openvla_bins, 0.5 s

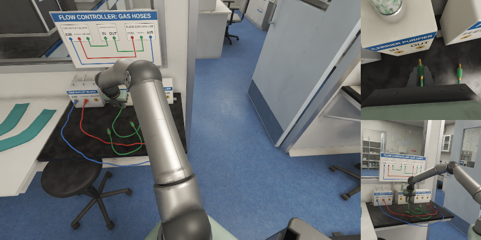R -319 -80 946, 2 40 92, 100 5 -5, 13. Base. Camera 676, 0 -70 -71

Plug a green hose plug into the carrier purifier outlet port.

136 121 128 128 112 112 1 128 128 128
